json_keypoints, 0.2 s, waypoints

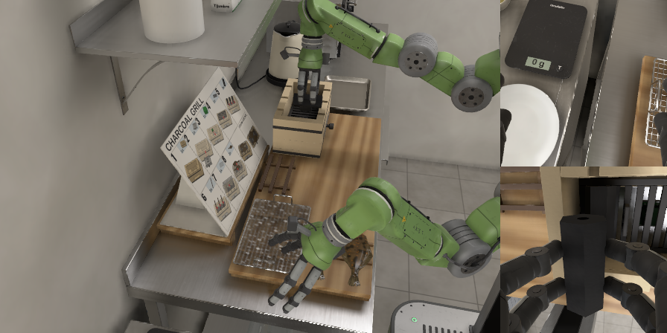R 611 -205 1128, -1 22 -98, 1 -98 -22, 29, tips 19 -22 146, 18 23 146, -18 23 146, -18 -22 146. L 568 429 1087, 63 14 -77, 21 -98 0, 126, tips 18 74 147, 18 -74 147, -18 -74 147, -18 74 147. Base. Camera 459 1048 1866, 20 -75 -62, -97 -24 -2
{"right": {"points": [612.9, -231.8, 1244.6, 611.1, -181.3, 1133.0, 611.6, -229.3, 1122.1], "thumb": [18.5, -21.9, 146.3], "index": [18.4, 23.3, 146.5], "middle": [-18.4, 23.1, 146.3], "ring": [-18.4, -22.2, 146.0]}, "left": {"points": [492.7, 413.1, 1178.9, 583.6, 358.0, 1087.1, 552.9, 500.9, 1087.2], "thumb": [18.4, 74.0, 146.6], "index": [18.4, -74.1, 146.5], "middle": [-18.4, -74.1, 146.5], "ring": [-18.4, 74.0, 146.6]}, "base": [0.0, 0.0, 0.000]}

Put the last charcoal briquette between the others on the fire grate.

{"right": {"points": [632.9, -286.5, 1238.0, 631.7, -252.1, 1121.8, 632.1, -285.9, 1116.8], "thumb": [18.5, -8.5, 141.7], "index": [18.4, 3.4, 139.5], "middle": [-18.4, 3.7, 139.8], "ring": [-18.4, -3.7, 139.6]}, "left": {"points": [492.3, 413.7, 1178.4, 583.7, 358.1, 1087.3, 552.9, 500.9, 1086.4], "ring": [-18.4, 74.1, 146.5]}, "base": [-0.7, -0.1, 0.000]}
